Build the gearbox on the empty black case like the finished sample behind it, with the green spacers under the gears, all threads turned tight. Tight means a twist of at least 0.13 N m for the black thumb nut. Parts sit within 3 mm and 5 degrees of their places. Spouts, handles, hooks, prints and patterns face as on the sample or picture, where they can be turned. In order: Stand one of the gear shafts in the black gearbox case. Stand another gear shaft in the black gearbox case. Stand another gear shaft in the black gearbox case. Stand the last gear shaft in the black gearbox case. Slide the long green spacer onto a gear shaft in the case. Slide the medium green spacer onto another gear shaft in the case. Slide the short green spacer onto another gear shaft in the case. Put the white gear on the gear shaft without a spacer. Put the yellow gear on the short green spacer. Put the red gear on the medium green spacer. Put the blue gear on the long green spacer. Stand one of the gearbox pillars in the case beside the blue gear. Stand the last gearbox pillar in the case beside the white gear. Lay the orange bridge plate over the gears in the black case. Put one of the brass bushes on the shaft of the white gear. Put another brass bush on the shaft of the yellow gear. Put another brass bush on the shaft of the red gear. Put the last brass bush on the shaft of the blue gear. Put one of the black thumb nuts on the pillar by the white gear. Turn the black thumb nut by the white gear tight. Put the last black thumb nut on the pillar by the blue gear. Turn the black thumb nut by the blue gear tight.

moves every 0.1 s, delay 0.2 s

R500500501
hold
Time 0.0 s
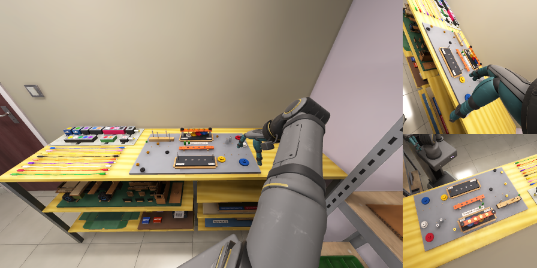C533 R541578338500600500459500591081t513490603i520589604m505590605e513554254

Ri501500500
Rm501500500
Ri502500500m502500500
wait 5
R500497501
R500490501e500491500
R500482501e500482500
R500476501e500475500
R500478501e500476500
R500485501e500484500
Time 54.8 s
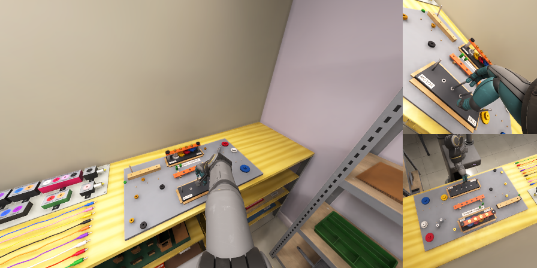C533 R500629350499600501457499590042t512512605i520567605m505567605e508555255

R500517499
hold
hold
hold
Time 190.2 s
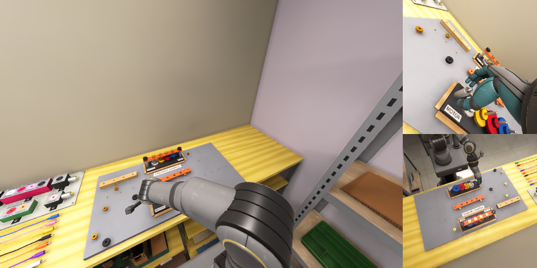C533 R448636334500600500458500591039t512513604i520565606m506565605e518551271

R503472510500499500500
R505480517
R508488526
R511497538
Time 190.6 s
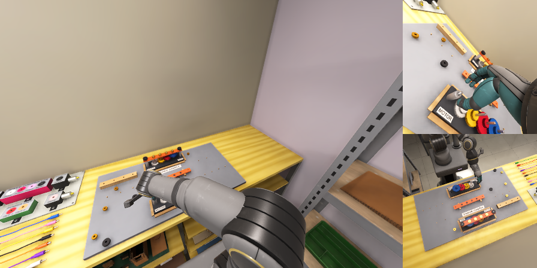C533 R448628336500600500457500590039t512513604i520565606m506565605e520551269

R514504548500499500500
R515513553
R516522554
R515527551500499500500
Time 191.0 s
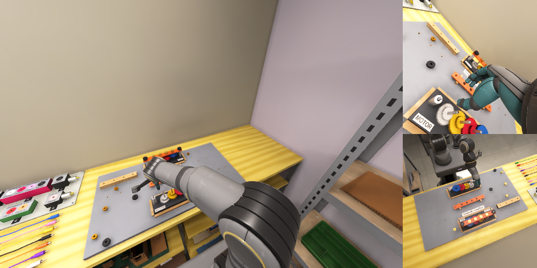C533 R452627349500600500456500590039t512513604i520565606m506565605e517551276

R514528547
R511523536
R508518524
R504511512
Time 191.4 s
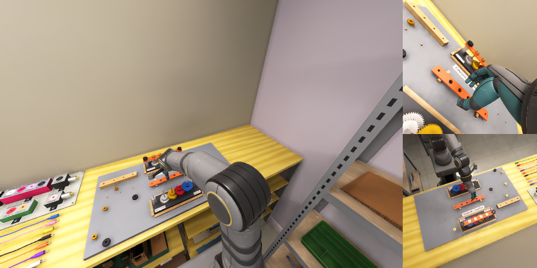C533 R457636366500600499455501590039t512513604i520565606m506565605e513554289

R502505506
R501501502
hold
hold
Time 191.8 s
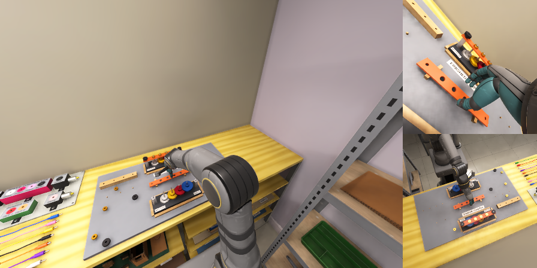C533 R459640370500600500455501589039t512513604i520565606m506565605e512555292

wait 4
R501507500500499500500
R501515499
R501520500
R501520500
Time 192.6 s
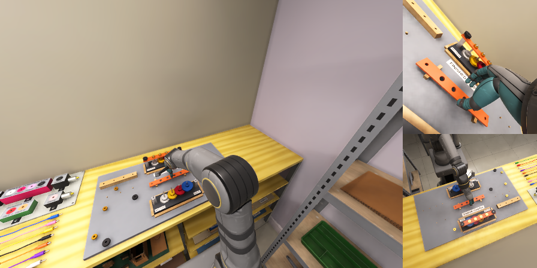C533 R459641370500600500455500589039t512513604i520565606m506565605e512555292

R500514500
hold
hold
hold
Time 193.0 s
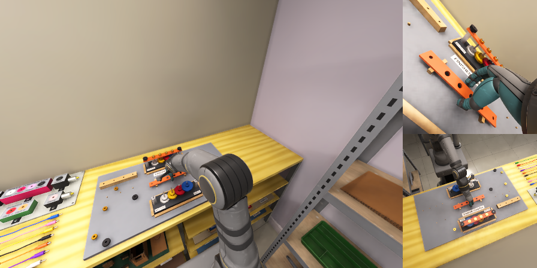C533 R459647370500600500455500589039t512513604i520565606m506565605e510556294

hold
Rt500505500i500494500m500495500
hold
Rt500505500i500494500m500495500
Rt500505500i500494500m500495500
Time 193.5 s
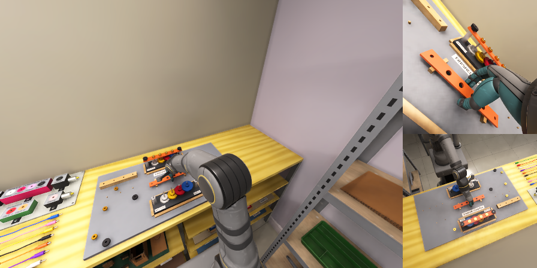C533 R459647370500600500455500589033t512516604i520561606m506562605e510556294

Rt500504500i500494500m500495500
Rt500504500i500493500m500495500
Rt500499500i499499500m500495500
Rt500501500i499497499m500499500
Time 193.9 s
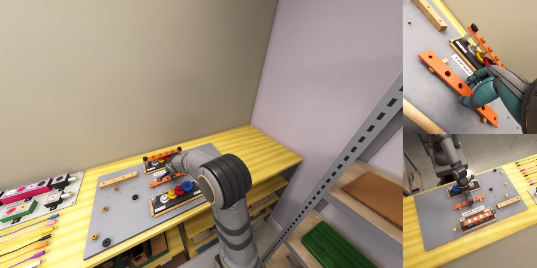C533 R459647370500600500455500589024t512519605i521556606m506557605e510556294

Rt501507499i499495499m500498499
Rt501514497i499493498m500497498
Rt502517496i499492498m499495498
hold
Ri499491497m499493498
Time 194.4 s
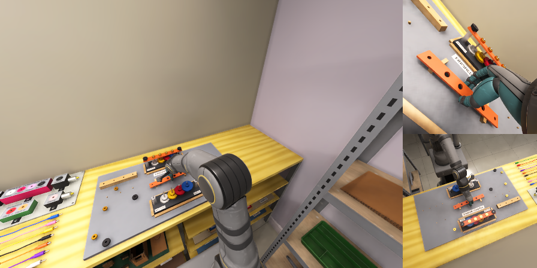C533 R459647370500600500455500589022t512520605i520554606m506555605e510556294

hold
R501495500
R501488500
R503481496
R505477491
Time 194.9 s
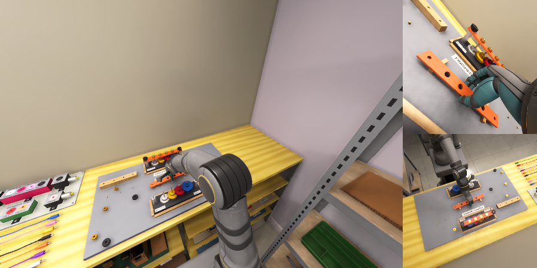C533 R459645370500600500455500589022t512520605i520554606m505555605e511556294

R508474483501501500500
R511470476
R513468471500501500500
R514468470
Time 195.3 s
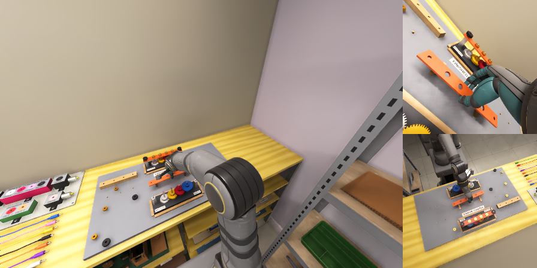C533 R461637365500600501455499589022t512520605i520554606m505555605e515553285

R514472469499501500500
R515479468
R515487468e511500460
R514494471500501500500e509502465
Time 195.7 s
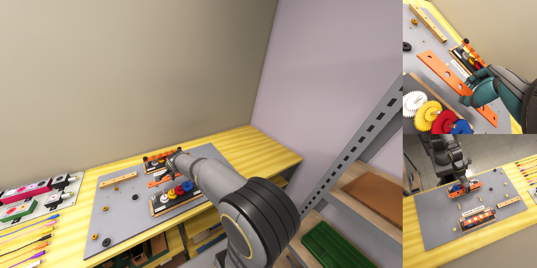C533 R466627352500600501456499590022t512520605i520554606m505555605e520551271

R511501477
R508507484
R505509490
R503506496499500500500
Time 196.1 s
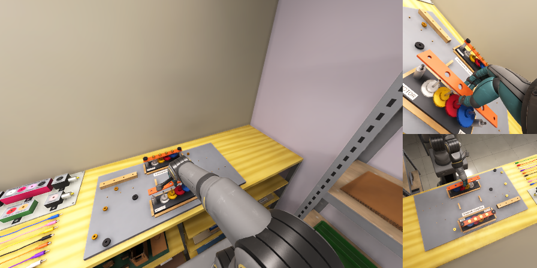C533 R470627345500600501457499590022t512520605i520554606m505555605e523552261

R501502499
hold
hold
R500501502500501499500t501516496
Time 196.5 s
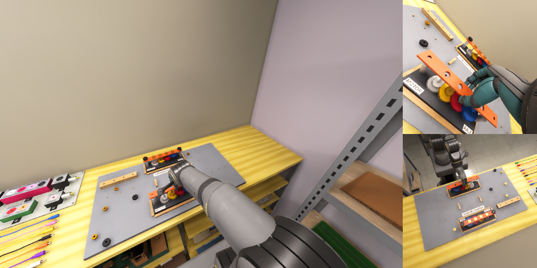C533 R470628344500600500457500590022t512520605i520554606m505555605e523552260

R499503502
R499504503501502499500
R499504503501502499500
hold
hold
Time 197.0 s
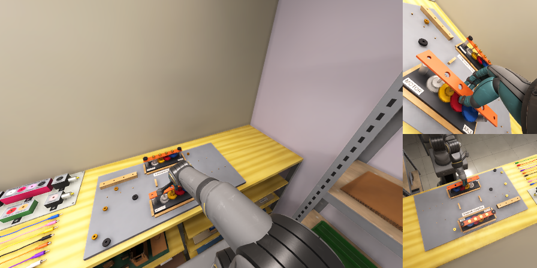C533 R470630344501600501458500591022t512520605i520554606m505555605e522552261

R500500501
R500500501
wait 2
R500500501500501500500
R500500501500502500500
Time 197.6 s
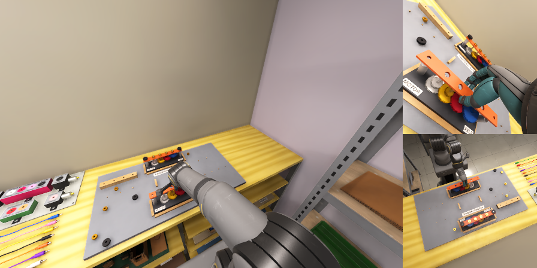C533 R470630344501600501459499591022t512520605i520554606m505555605e522552261

hold
R500499501
hold
hold
